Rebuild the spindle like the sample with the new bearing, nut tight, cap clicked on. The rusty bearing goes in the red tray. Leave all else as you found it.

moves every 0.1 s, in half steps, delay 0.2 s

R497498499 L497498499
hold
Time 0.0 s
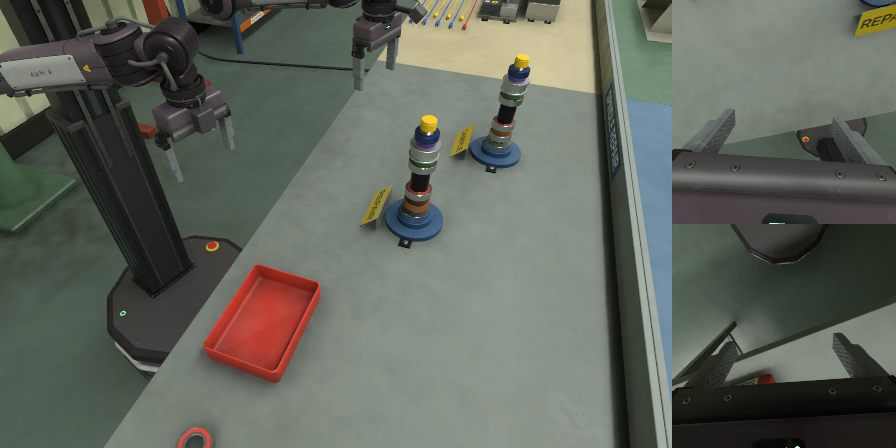C545 R436627415500600500563500578110e346585422 L518620481500600500437500422110e435582509

Re505500511
hold
R496500502e506500519 L496498502
R495500498499500498460e504500518 L494498501499498498500
R488498479494498492460e482500499 L482498504497490493500
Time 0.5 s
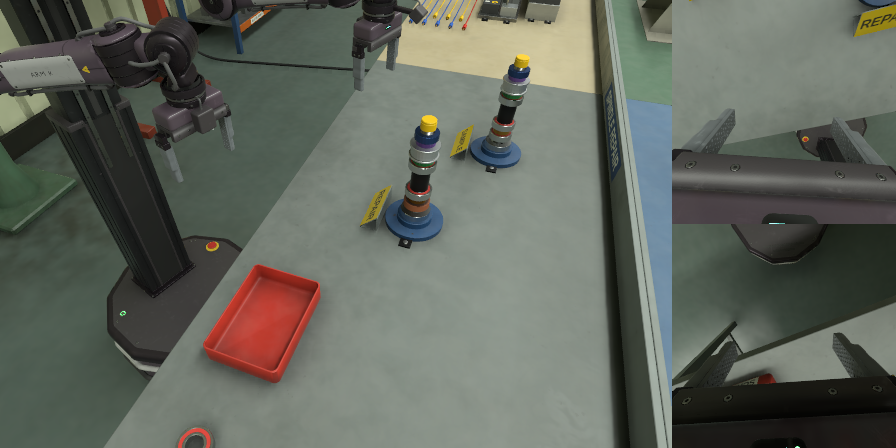C545 R436627415500600500563500578110e346585423 L518620481500600500437500422110e435582509

R479494454487496482460 L467498509494480487500e462508522
R468490429481494471500 L457496511493474484500
R462486412477492464461 L455496512494472481500
R459486404474492461500 L455498512494470481500
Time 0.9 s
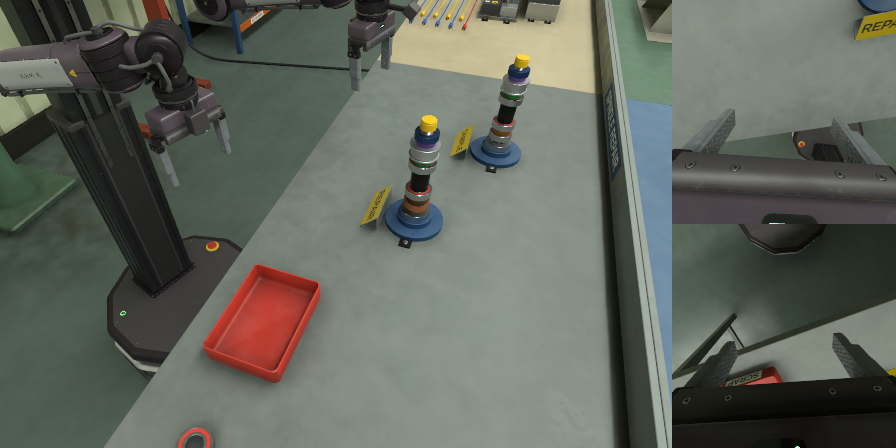C545 R435627412504600497562500578110e341585423 L516620482503600498441500419110e430583512

R461484404473492460500 L456498514492470482500
R463482405473492460500 L457498513492472482500
R463482405473492460500 L459498512493472484500
R462482405473490460500 L462498513493474485500
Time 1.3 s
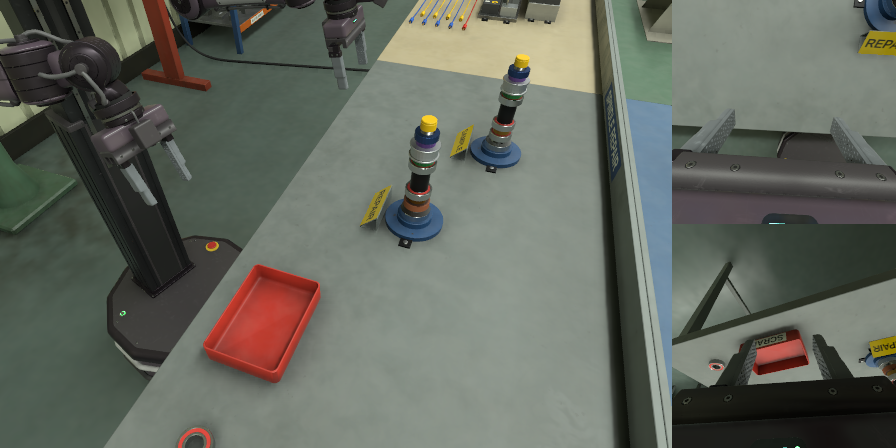C545 R425624390535591478557498582064e316578405 L505619485520598495464502407110e415585517

R464478411471490460500 L468498512494480487500
R479472428472490462500 L482500508497488493500
R496466451478490471500
R520470486495492498500 L502502504
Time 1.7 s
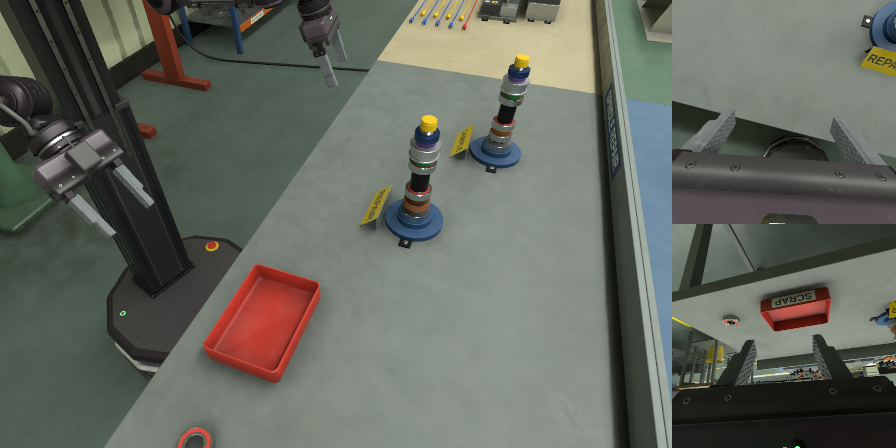C545 R417619369562570464550499586064e297556385 L497619487533594495482500402110e401583521

R539474518510492526500e535512471
R540476530513494534500e553522463 L502500504
R534478531511496528500e561528470
R531480534509496525500e570548490
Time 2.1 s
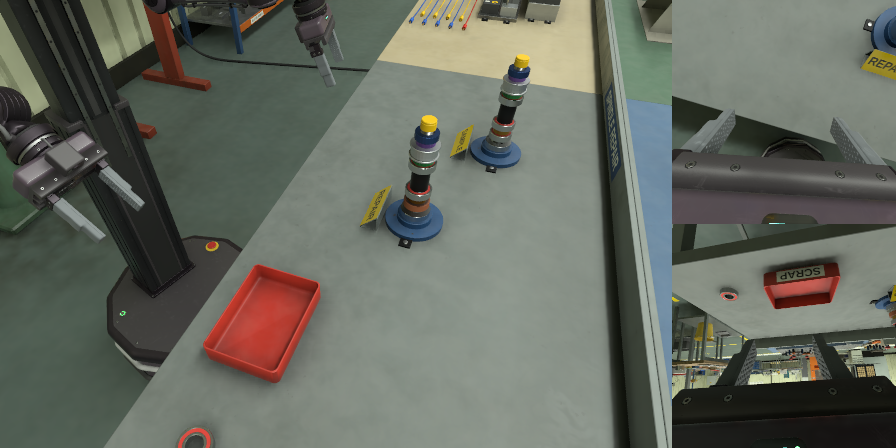C545 R421613364567566466544502590064e297553380 L497619487534594495485500401110e400583521

R531482534510494522500e586570511
R526484528508496518500e590570523
R519488522505496515500
R518492520506496513500
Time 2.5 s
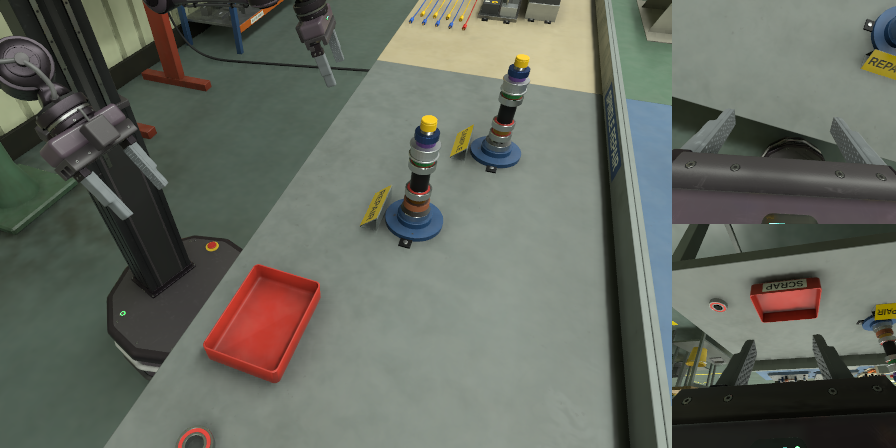C545 R428609371554580474540503591064e312563378 L497619487533594495484500401110e400583521

R518490520506496513500e584528506
R526484528506494508500e583478451
R519488522505496511500e570428398
R508496514504498514500e566410398
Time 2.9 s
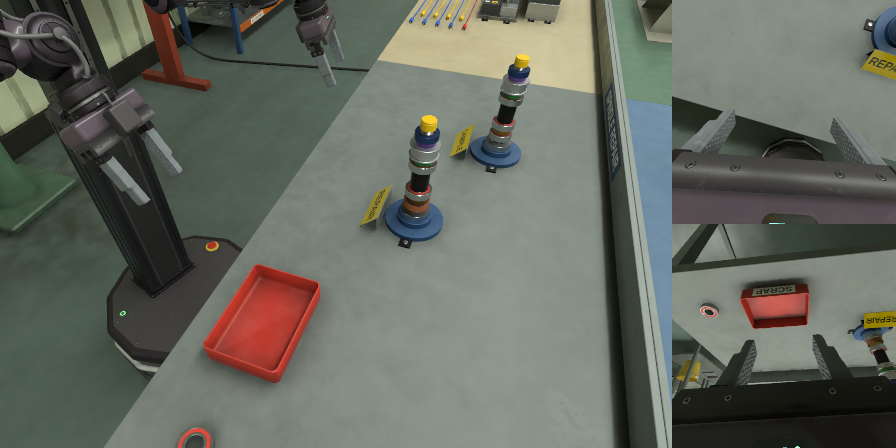C545 R433606375546586478538503593064e330572381 L497619488533594495484500401110e400583521

R508494512507500515500e566412422
R513490518507498516500e575408438
R519486522507498516500e581406450
R522484525507498516500e582412467
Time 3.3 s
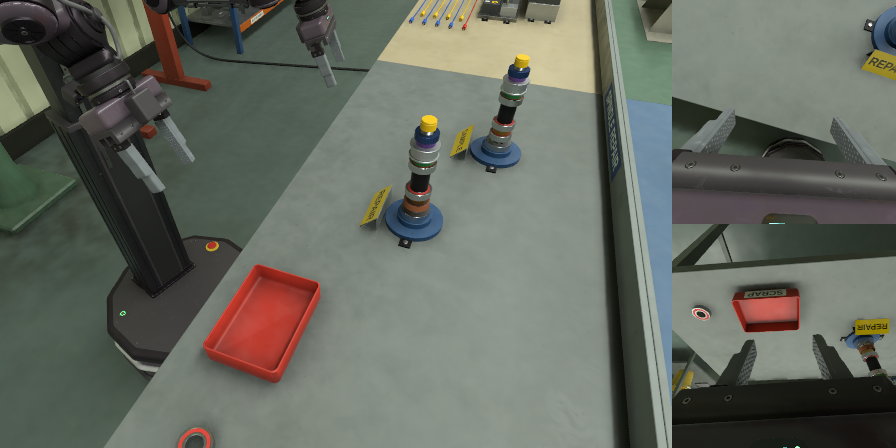C545 R437605379539590482536503593064e344555362 L497619487533594495484500401110e400583521

R522482525507496516500e578422484
R525482526508496518500e580428497
R537476538512494527500e608412515
R552466551514492535500e628394536
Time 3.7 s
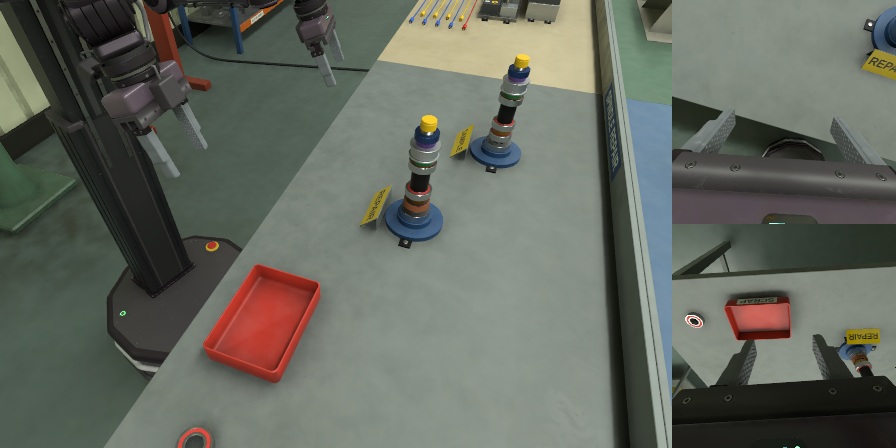C545 R442602384527595488533502594064e362536354 L497619488533594495484500401110e400583521

R547466547512494532500e607410546
R533474533510496522500e572444542
R515484518505498511500e538472527
L493496499499500498500
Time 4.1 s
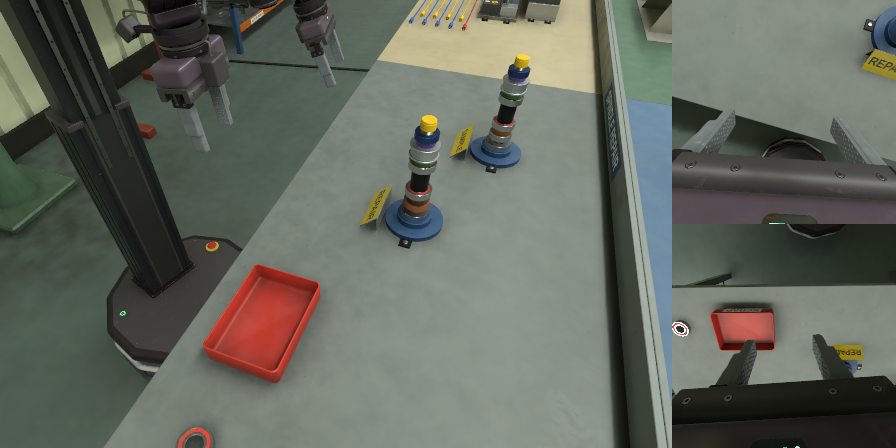C545 R452596393505600498529501596064e385516360 L497619488533594495484500401110e400583521

hold
hold
L500500500
hold
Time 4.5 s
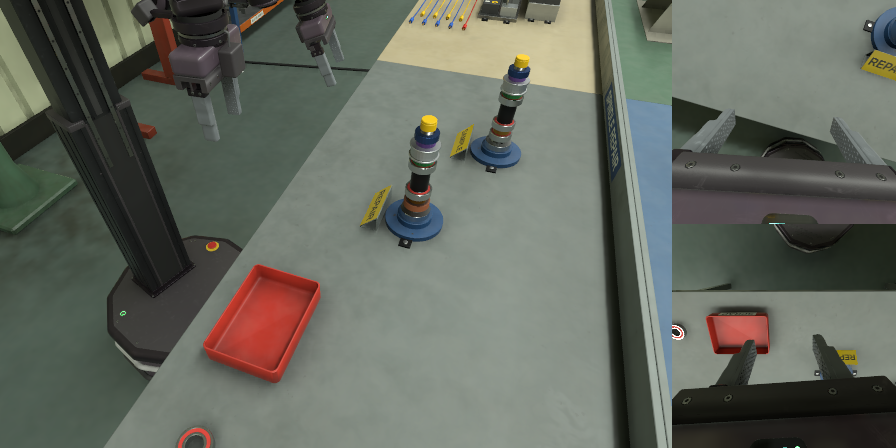C545 R454594395500600500528500596064e390512363 L497619488534594495484500401110e399583521

R500500504
R498498505
hold
hold
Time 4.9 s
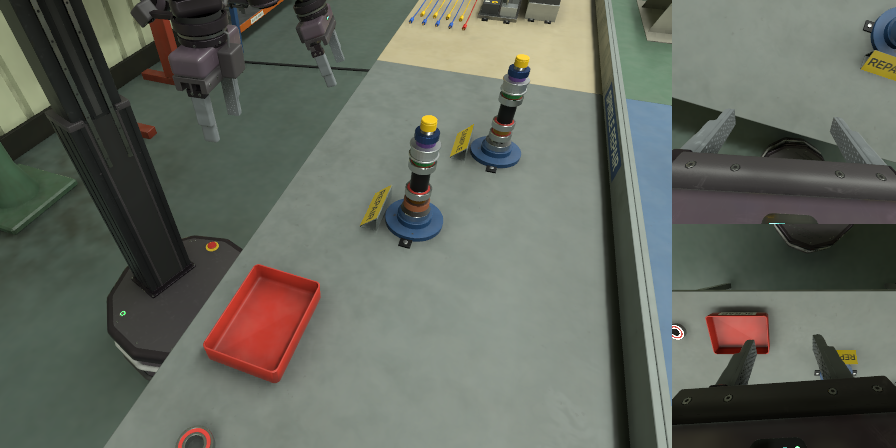C545 R455594395500600500528500596064e390512363 L497619488534594495484500401110e399583520

hold
hold
B502501501
B507505503
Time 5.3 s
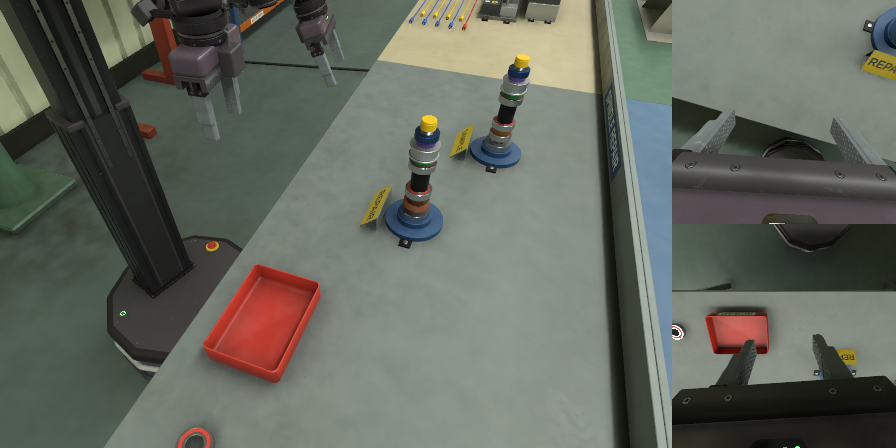C545 R454594395500600500528500596064e390512364 L497619488534594495484500401110e399583520

B514511506
B522517509
B530523512
R506502504 B536528515
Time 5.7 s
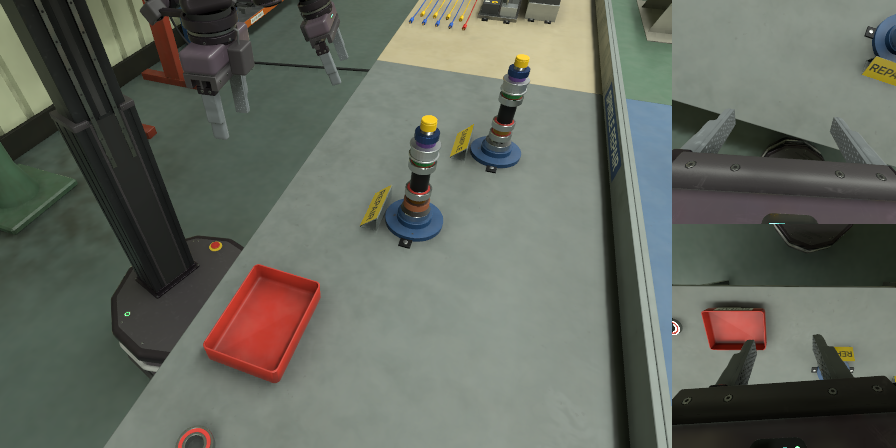C545 R458594396501600500527500596064e395512364 L499618489534594495485500401110e402583520

B540532517
B544534519
B546536520
B546536520
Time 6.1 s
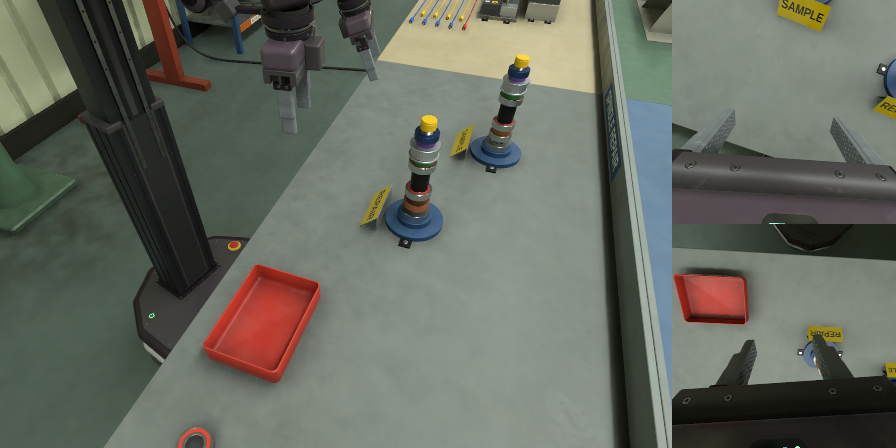C545 R486594401500600500522500598064e419513365 L523619495534594497490500400110e420583522

B545536519
B544534518
B541531517
B536527516
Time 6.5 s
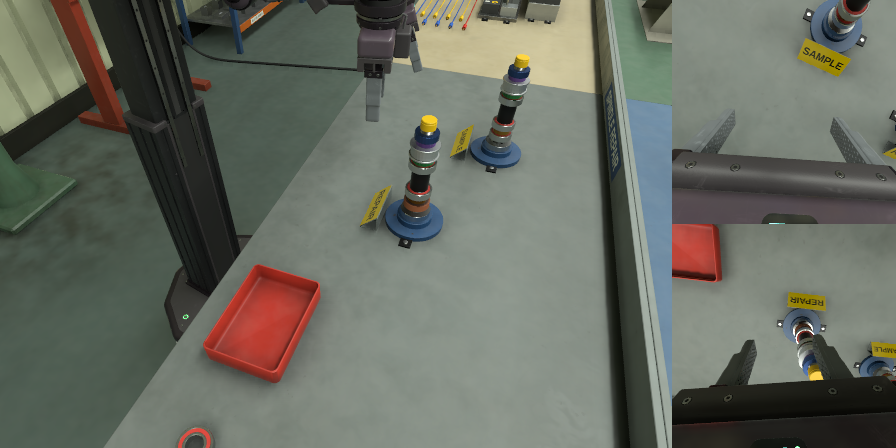C545 R516594408500600500516500599064e452513368 L547619505534594499496500400110e443583525

B530523513
B523518510
B515512507
B507506503
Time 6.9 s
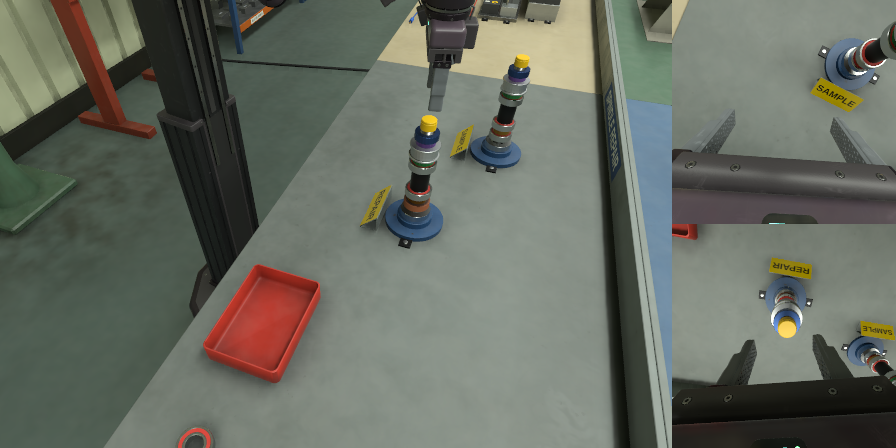C545 R539594415500600500512500599064e478512372 L565619513534594500501500400110e460583528

hold
hold
hold
hold
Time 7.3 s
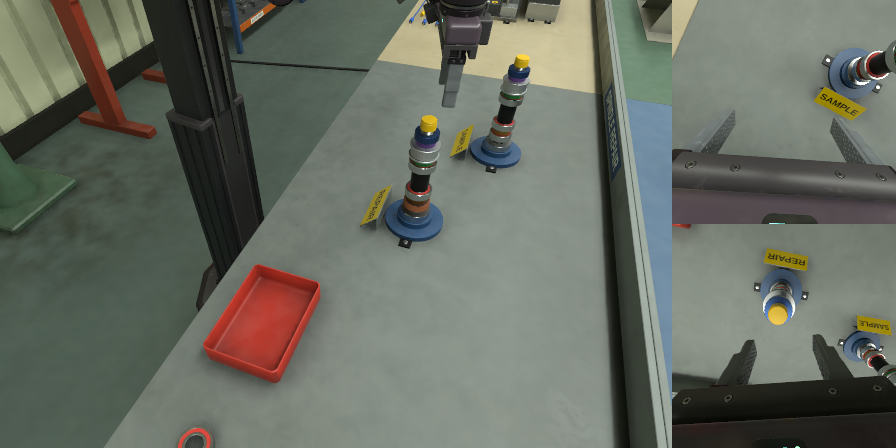C545 R542594416500600500511500599064e484512373 L568619515534594501502500400110e465583530

hold
hold
hold
hold
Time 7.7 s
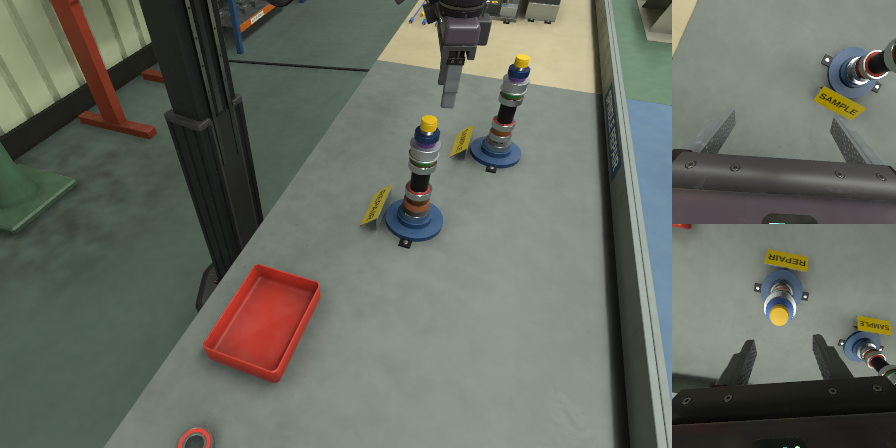C545 R542594416500600500511500599064e484513374 L568619514534594501502500400110e465583529

hold
hold
hold
hold
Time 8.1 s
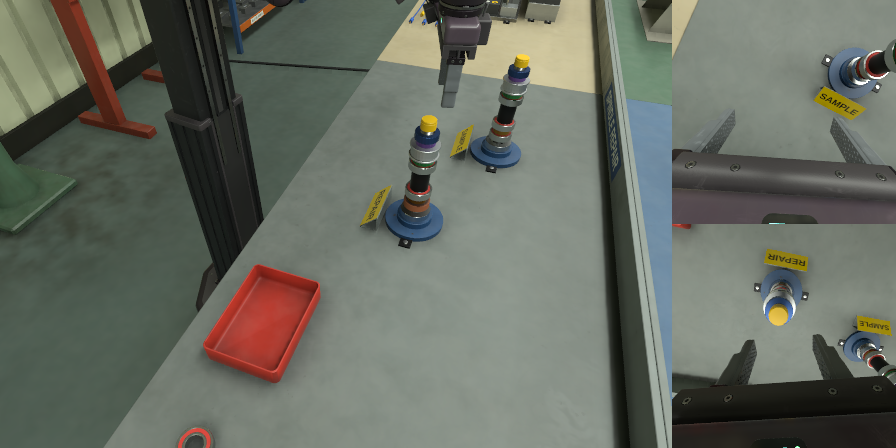C545 R542594416500600500511500599064e484513374 L568619515534594501502500400110e465583529

hold
hold
hold
hold
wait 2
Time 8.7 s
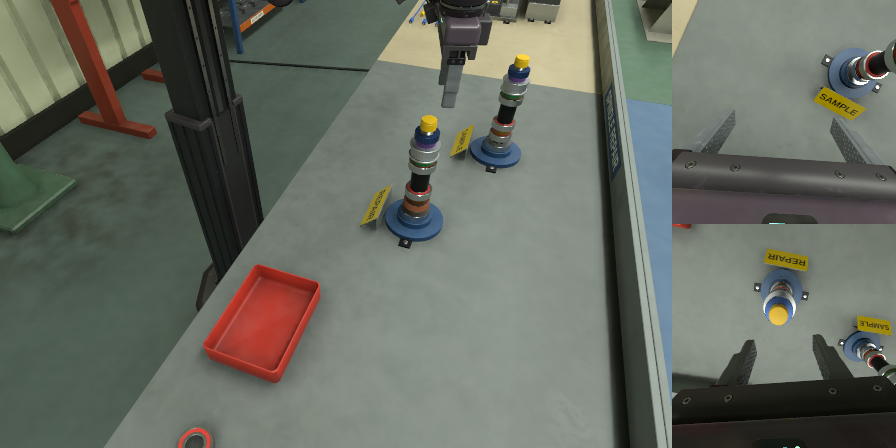C545 R542594416500600500511500599064e484513374 L568619515534594501502500400110e465583529

R496502499500500500483
R487514499e500498498
R477530498e492494492
R472546497e492492492
R474556494e497492497
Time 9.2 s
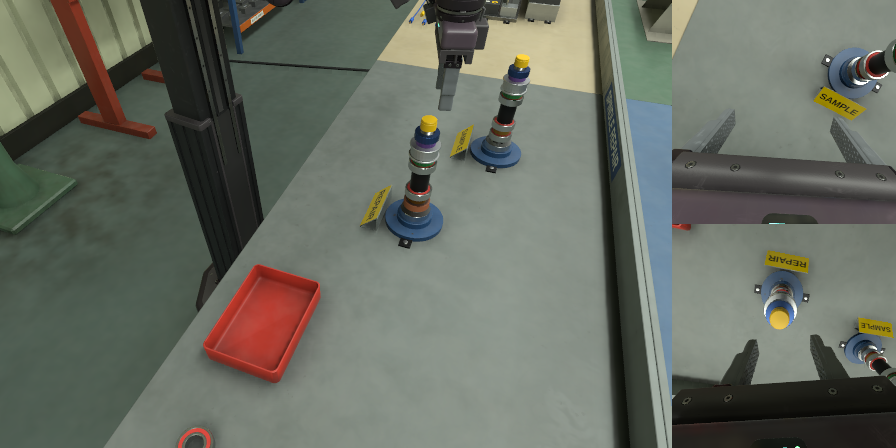C545 R541597416500600500511500599052e484512373 L568619515534594501502500400110e465583529

R483546496e502498501
R494530500500500500460e506502507
R498516500500500500460e508502506
R498506500500500500467
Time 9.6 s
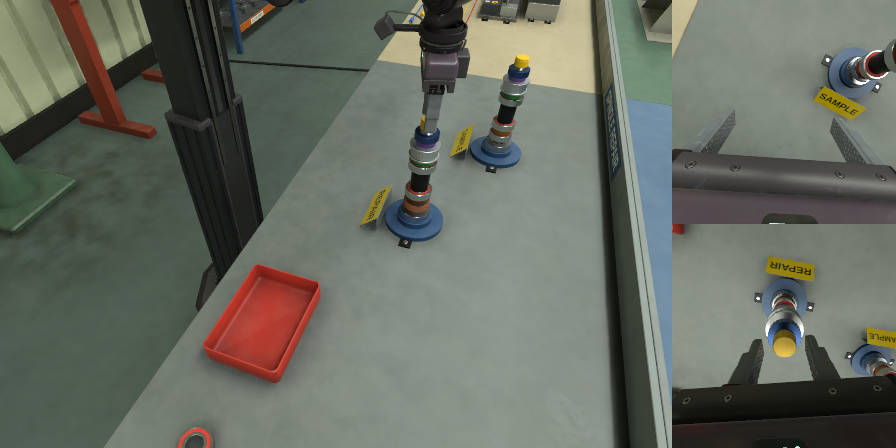C545 R537606415500600500511500599047e483511372 L568619514534594501502500400110e465583529

hold
hold
hold
hold
hold
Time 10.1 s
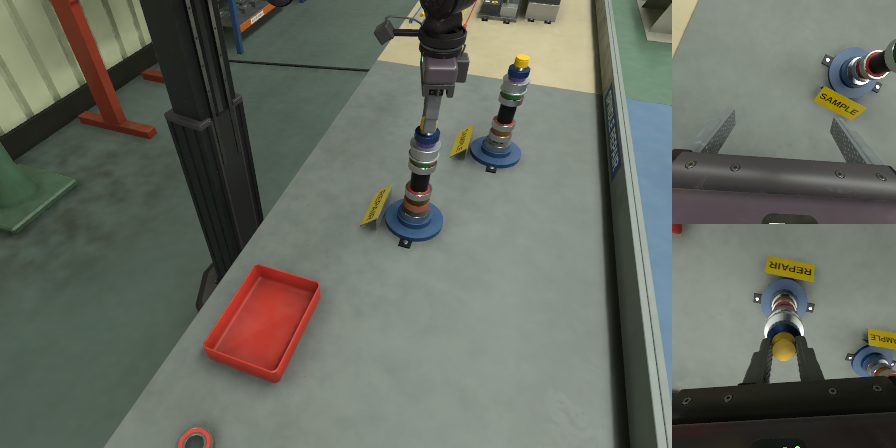C545 R537608415500600500511500599026e484511373 L568619515534594501502500400110e466583530

R498496499
R496488499
R496482499
R498474499500500500500
R498464499e502476501
R496472499e503476503
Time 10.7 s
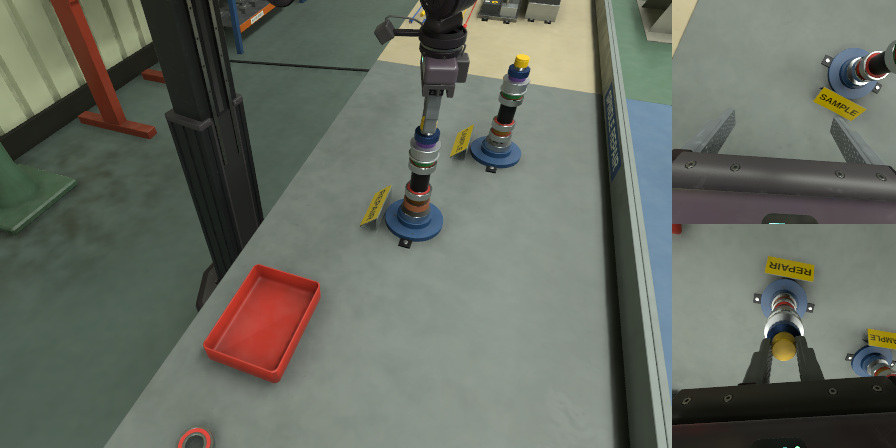C545 R537608415500600500511500599026e483511372 L568619514534594501502500400110e466583530

R496486501e503484505
Re502498501
hold
hold
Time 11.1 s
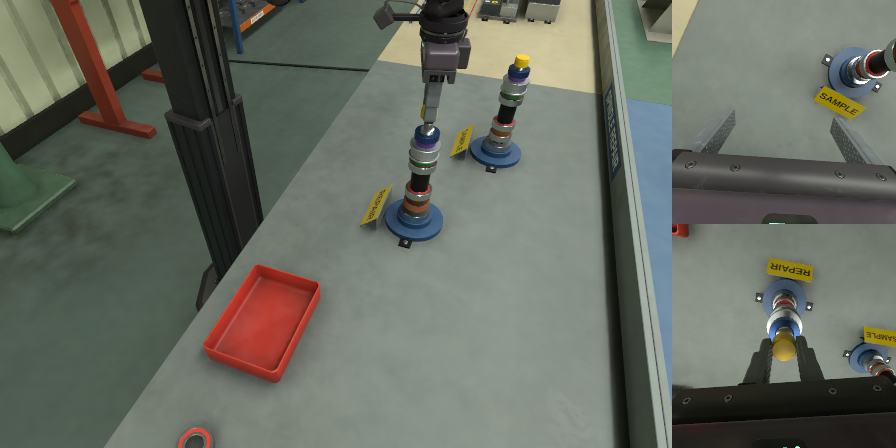C545 R536603415500600500511500599026e483506372 L567619515534594501502500400110e465582529

hold
hold
R496498499
R495498497
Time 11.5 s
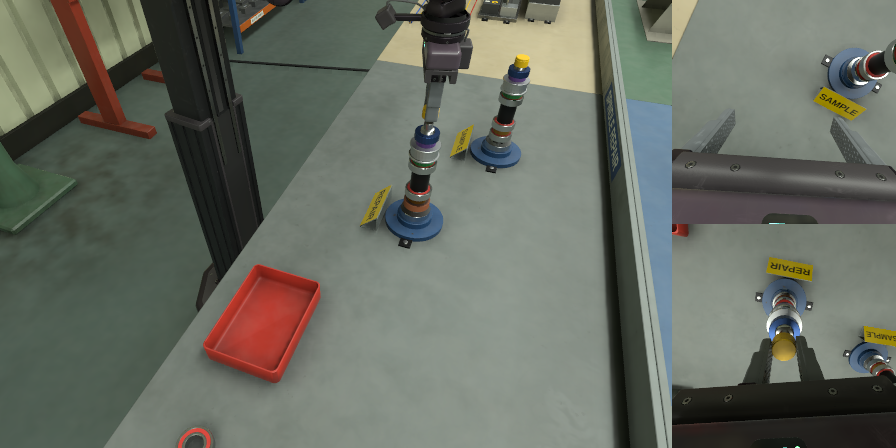C545 R537603415500600500511500599026e483507372 L568619514534594501502500400110e465582529

hold
hold
hold
R475496506500496500500
